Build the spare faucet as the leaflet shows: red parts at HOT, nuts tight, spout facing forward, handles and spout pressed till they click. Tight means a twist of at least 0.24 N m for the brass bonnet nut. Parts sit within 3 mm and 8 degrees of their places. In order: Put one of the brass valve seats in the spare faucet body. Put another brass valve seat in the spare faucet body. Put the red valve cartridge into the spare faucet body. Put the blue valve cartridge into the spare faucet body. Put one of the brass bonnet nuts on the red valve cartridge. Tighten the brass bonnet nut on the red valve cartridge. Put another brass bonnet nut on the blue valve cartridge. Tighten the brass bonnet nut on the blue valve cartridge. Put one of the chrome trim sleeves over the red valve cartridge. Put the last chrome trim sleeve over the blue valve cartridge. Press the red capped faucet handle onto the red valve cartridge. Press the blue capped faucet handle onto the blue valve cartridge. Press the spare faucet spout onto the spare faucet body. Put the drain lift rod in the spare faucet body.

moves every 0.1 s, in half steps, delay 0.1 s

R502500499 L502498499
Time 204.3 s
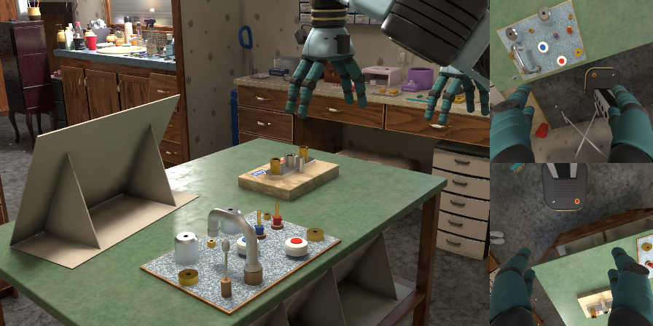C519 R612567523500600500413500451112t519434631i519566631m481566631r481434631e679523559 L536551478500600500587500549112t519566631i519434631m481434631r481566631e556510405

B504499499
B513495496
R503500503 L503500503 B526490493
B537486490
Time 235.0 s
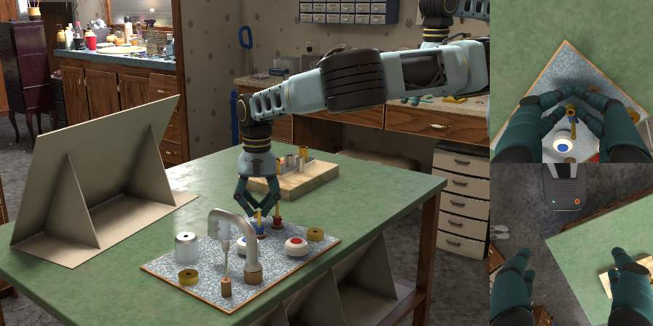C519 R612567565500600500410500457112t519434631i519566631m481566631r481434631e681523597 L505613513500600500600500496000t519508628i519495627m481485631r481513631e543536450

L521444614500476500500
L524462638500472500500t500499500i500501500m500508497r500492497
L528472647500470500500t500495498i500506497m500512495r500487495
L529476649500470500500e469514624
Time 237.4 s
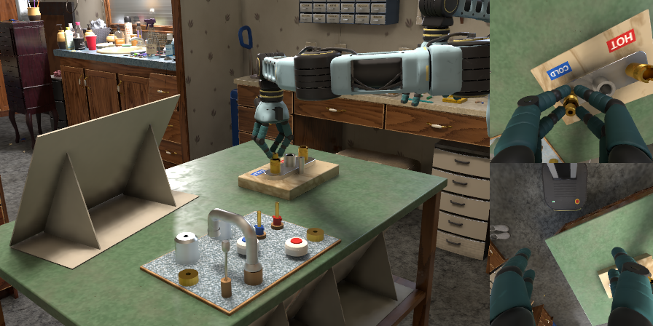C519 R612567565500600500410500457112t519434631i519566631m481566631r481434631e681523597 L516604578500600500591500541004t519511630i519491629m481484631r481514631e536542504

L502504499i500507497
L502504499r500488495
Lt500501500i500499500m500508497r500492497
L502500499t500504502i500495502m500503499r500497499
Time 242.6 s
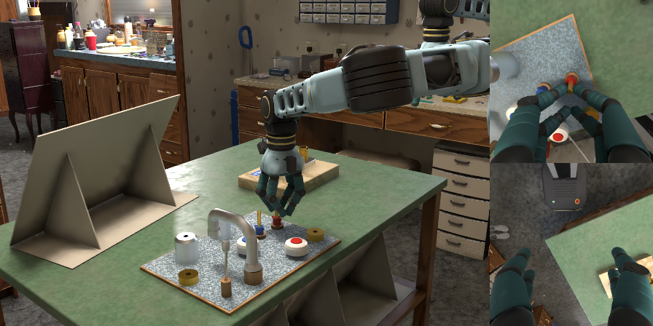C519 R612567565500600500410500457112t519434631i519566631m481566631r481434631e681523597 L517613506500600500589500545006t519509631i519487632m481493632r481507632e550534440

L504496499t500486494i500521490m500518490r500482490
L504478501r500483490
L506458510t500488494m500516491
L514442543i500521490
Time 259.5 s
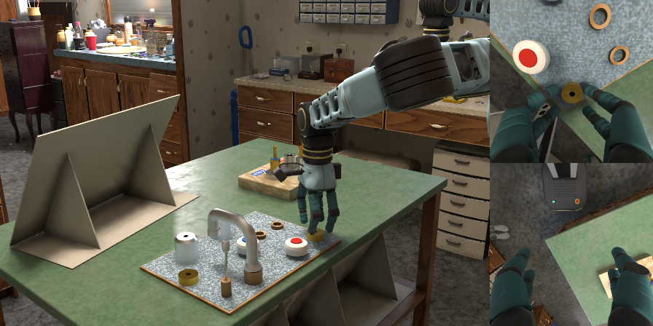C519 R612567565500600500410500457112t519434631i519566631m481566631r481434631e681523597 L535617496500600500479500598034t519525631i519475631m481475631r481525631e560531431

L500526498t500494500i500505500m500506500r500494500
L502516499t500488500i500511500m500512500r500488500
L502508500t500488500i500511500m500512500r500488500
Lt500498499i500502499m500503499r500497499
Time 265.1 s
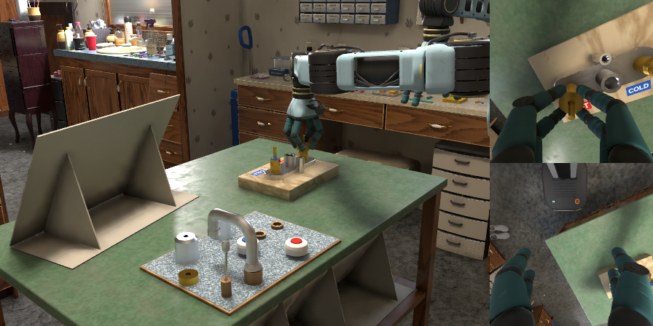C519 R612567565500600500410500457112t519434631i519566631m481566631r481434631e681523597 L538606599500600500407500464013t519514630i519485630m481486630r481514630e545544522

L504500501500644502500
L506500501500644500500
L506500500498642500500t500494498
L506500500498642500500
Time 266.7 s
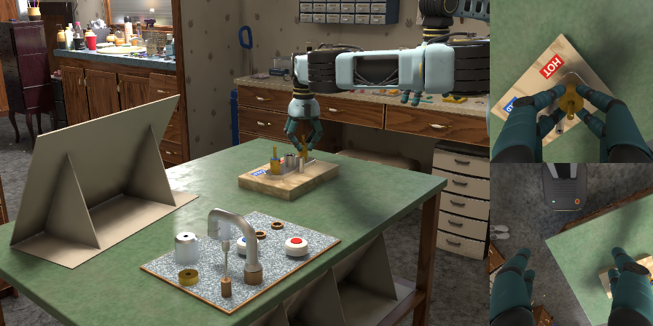C519 R612567565500600500410500457112t519434631i519566631m481566631r481434631e681523597 L538606598500600500600500490013t519514630i519485630m481486630r481514630e545543522

L503500497500642500500
L503502497500636500500t499496498i501507497m501507497r501493497
L502502499500606500500t500499499i500503499m500502499r500498499
L502500499500568500500t500501500i500499500m500499500r500501500
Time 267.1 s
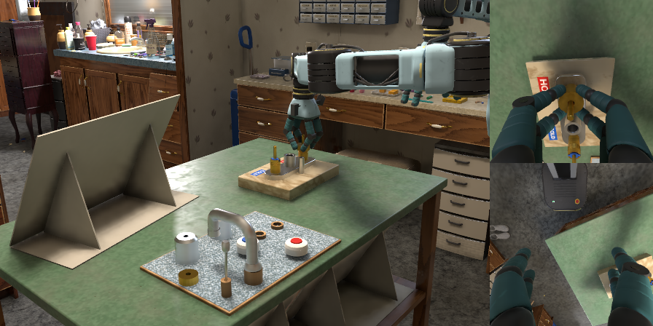C519 R612567565500600500410500457112t519434631i519566631m481566631r481434631e681523597 L538606598500600501566500425013t519514630i519485630m481486630r481514630e545543522

L502500499498534501500t500503500i500497500m500497500r500503500
Lt500505500i500495500m500495500r500505500
Lm500496500
hold
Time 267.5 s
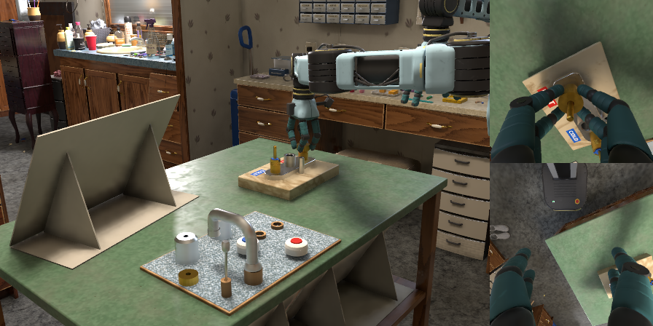C519 R612567565500600500410500457112t519434631i519566631m481566631r481434631e681523597 L538607598500600500540500408019t519517630i519481630m481482630r481517630e545543522

Lt500503500m500498500r500503500
L502498499502492500500t500503501i500500501r500502501
L502498499502450500500i500499501r500502501
L502498499502404500500t499501501m500499501
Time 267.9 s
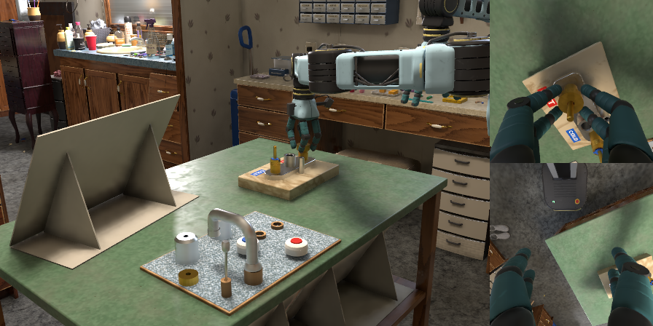C519 R612567565500600500410500457112t519434631i519566631m481566631r481434631e681523597 L538607598499600500543500410026t519521631i519479631m481479630r481521631e545543522

L502498499500370500500e504496507
L504498499500358500500
L504498499502356500500
L504498499502356500500
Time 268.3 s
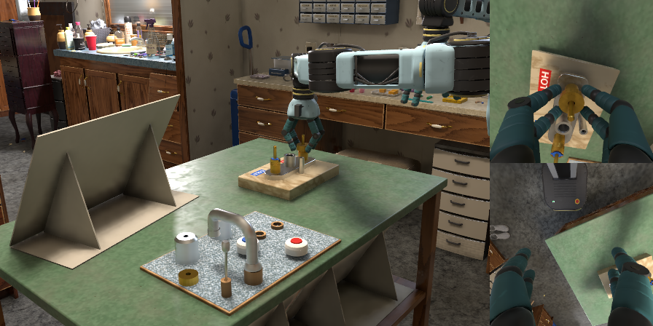C519 R612567565500600500410500457112t519434631i519566631m481566631r481434631e681523597 L538607598500600500597500475028t518522631i519478631m481478631r481522631e545543522

L502498499502354500500
L502498499502354500500
L504498499500356500500
L504498499500356500500
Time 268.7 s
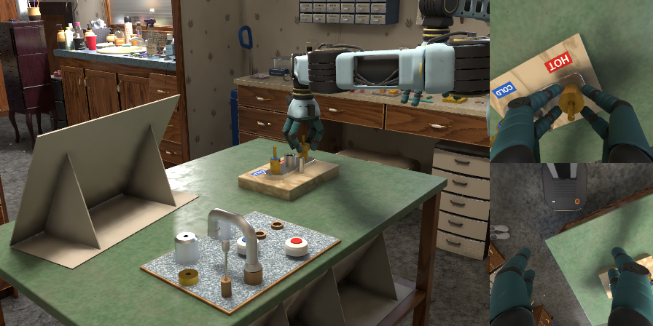C519 R612567565500600500410500457112t519434631i519566631m481566631r481434631e681523597 L538607598500600500587500550028t518522631i519478631m481478631r481522631e545543522

L504498499500356500500
L502498499502354500500
L502498499502354500500
L502498499500356500500e503498503
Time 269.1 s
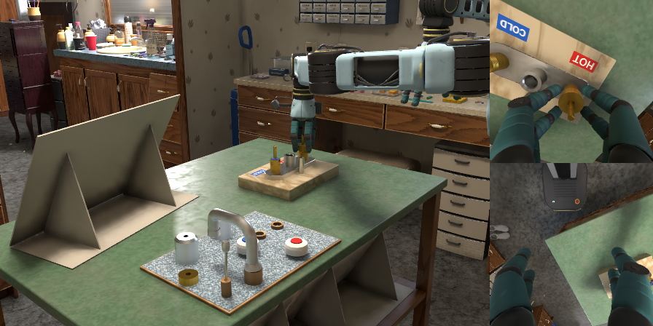C519 R612567565500600500410500457112t519434631i519566631m481566631r481434631e681523597 L538607599500600501516499599028t518522631i519478631m481478631r481522631e545544522

L502498499500356500500
L502498499500356500500
L502498499500356500500
L502498499500356500500
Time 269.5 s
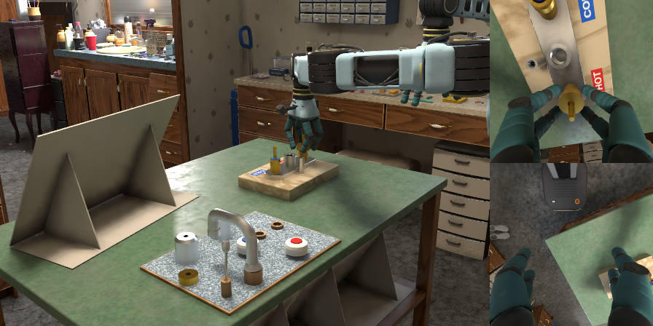C519 R612567565500600500410500457112t519434631i519566631m481566631r481434631e681523597 L538607599500600501426500567028t518522631i519478631m481478631r481522631e545543522

L502498499500354500500
L504498499500354500500
L504498499500354500500
L504498499500356500500e503494503
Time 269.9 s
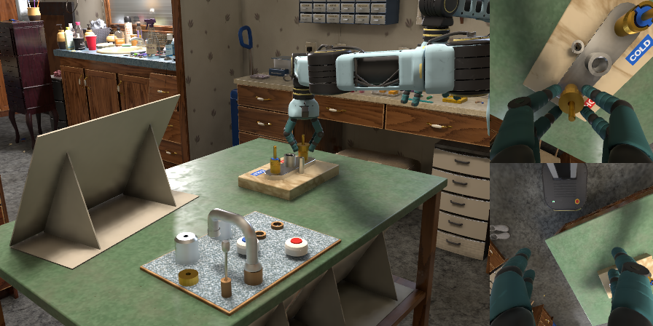C519 R612567565500600500410500457112t519434631i519566631m481566631r481434631e681523597 L538607599500600500400500495028t518522631i519478631m481478631r481522631e545544522

L502498499500356500500
L502498499500362500500t500495500i500505500m500506500r500495500
L502498499500394500500
L503498497502432500500t500495500i500505500m500506500r500495500
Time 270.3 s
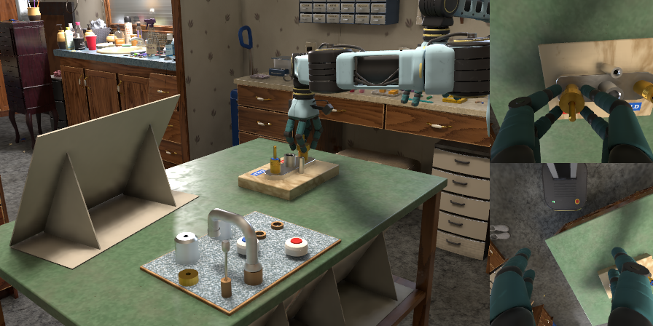C519 R612567565500600500410500457112t519434631i519566631m481566631r481434631e681523597 L538607599500600500444500417021t518518631i519481631m481482631r481519631e545543523

L503498497502466500500t500495500i500505500m500505500r500495500
Lt500499500i500501500m500502500r500499500
Lt500495498i500506498m500508497r500494498
Lt500492496i500512495m500515494r500488495
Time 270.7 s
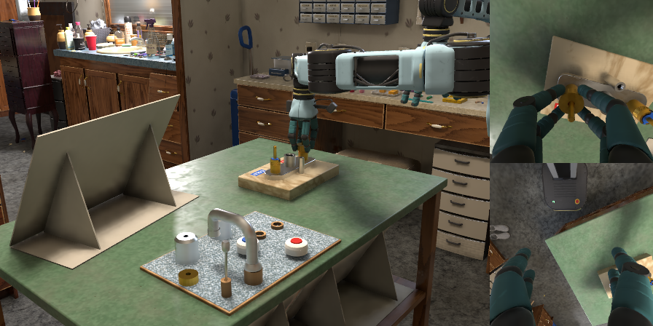C519 R612567565500600500410500457112t519434631i519566631m481566631r481434631e681523597 L538607599500600501457500410016t518516631i519484631m481484632r481516631e545543522

Lt500489495i500516493m500518492r500484493
L502498499500508500500i500514494
L502498499500550500500t500495498i500508497m500511495r500491496
L502496499500596500500
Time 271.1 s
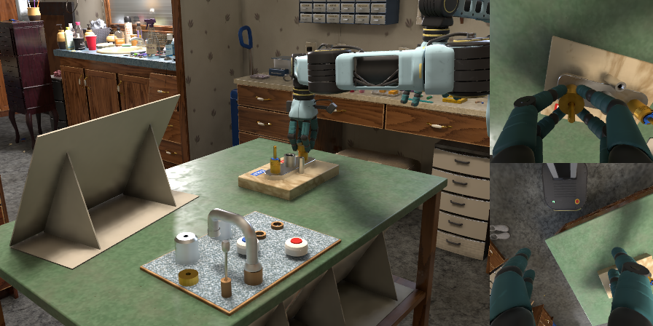C519 R612567565500600500410500457112t519434631i519566631m481566631r481434631e681523597 L538607599500600500454500411012t519514630i519486630m481486631r481514630e545543522

L504496499500630500500
L504496499500642500500t500494498i500510496m500512495r500489496
L502496499500644502500t499492497i500511495m500513494r500487495
L502496499500644502500t499491497i500513495m500515494r500486494
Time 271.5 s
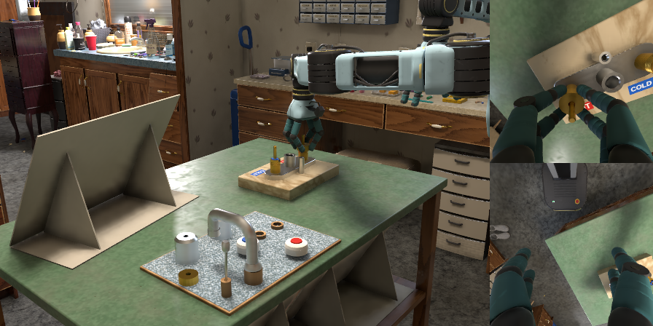C519 R612567565500600500410500457112t519434631i519566631m481566631r481434631e681523597 L538607599500600501402501478012t519515630i519486630m481486630r481514630e545544522

L502496499500646502500
L504496499500646500500
L504496499500646500500
L504496499500644500500
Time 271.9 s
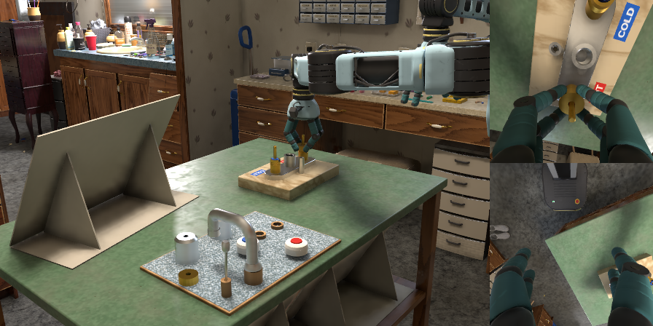C519 R612567565500600500410500457112t519434631i519566631m481566631r481434631e681523597 L538607599501600500422500562012t519514630i519486630m481486630r481514630e545544522

L504496499500644502500
L504496499500644502500
L504496499500646500500
L504496499500646500500
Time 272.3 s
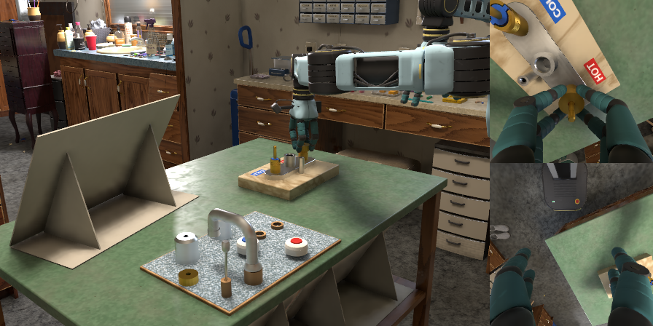C519 R612567565500600500410500457112t519434631i519566631m481566631r481434631e681523597 L538607599500600500499500600012t519514630i519486630m481486630r481514630e545544522

L504498499500646500500
L504496499500644500500
L504496499500644500500
L504496499500646500500
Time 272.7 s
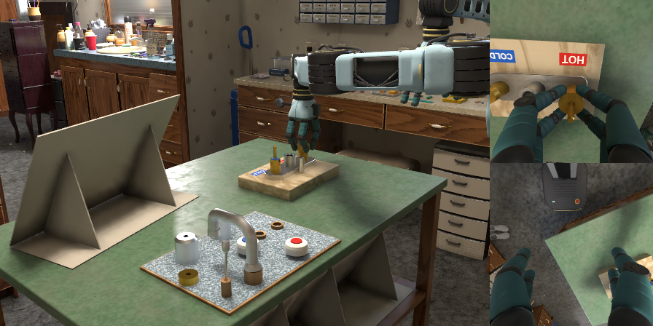C519 R612567565500600500410500457112t519434631i519566631m481566631r481434631e681523597 L538607599500600500569500572012t519514630i519486630m481486631r481514630e545544522

L504496499500646500500e502492507
L504496499500646500500
L504496499500644500500
L504498499500644500500
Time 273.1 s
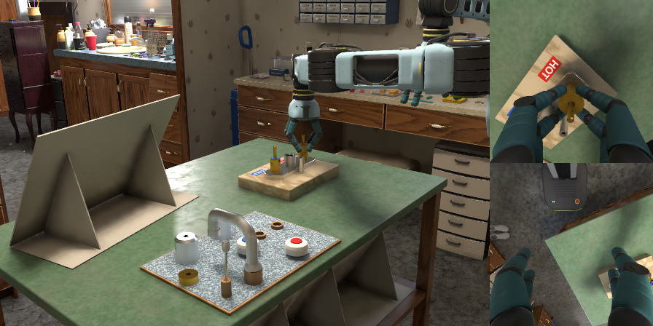C519 R612567565500600500410500457112t519434631i519566631m481566631r481434631e681523597 L538607599499600500600501492012t519514630i519486630m481486631r481514630e545543522

L504496499498644500500
L504496499498640500500t499494498i501510496m501512495r501490496
L504496499498608500500t500498500i500504499m500504499r500497499
L504496499500570500500t500501500i500499500m500499500r500501500
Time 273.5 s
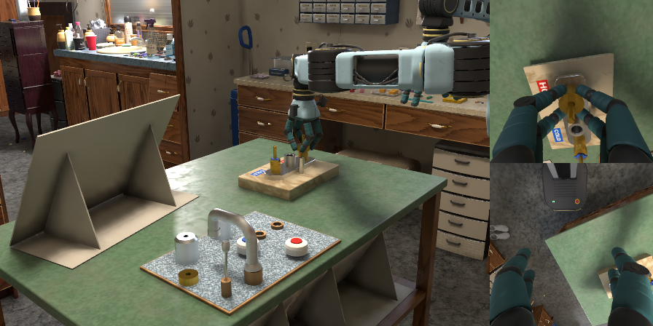C519 R612568565500600500410500457112t519434631i519566631m481566631r481434631e681523597 L538607599499600500559500419012t519514630i519486630m481486631r481514630e545543522

L504498499500534500500t500503500i500497500m500497500r500503500
Lt500505500i500495500m500495500r500504500
Lt500506500i500494500m500493500r500505500
L503498497m500493500r500506500
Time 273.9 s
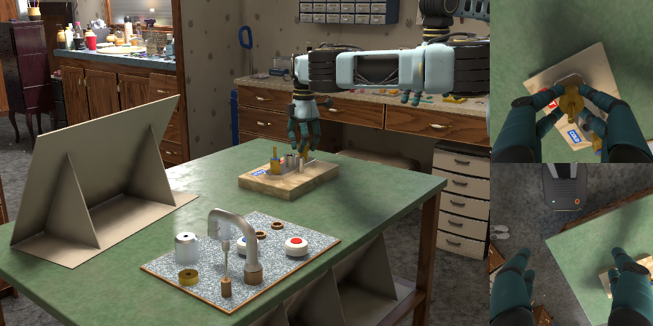C519 R612567565500600500410500457112t519434631i519566631m481566631r481434631e681523597 L538607599500600500539500408020t519518631i519482631m481482631r481518630e545543522

Lm500497500r500504500
Lr500501500
L502498499
hold
L502498499500472500500
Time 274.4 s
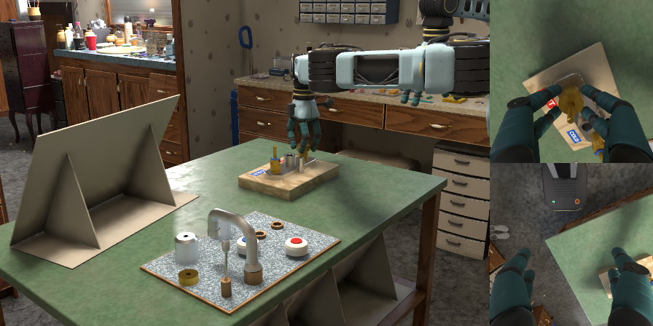C519 R612567565500600500410500457112t519434631i519566631m481566631r481434631e681523597 L538607599500600500539500408027t519522631i519478631m481478631r481522631e545543522

L502498499500426500500
L502498499500384500500
L502498499502364500500
L503498497502358500500
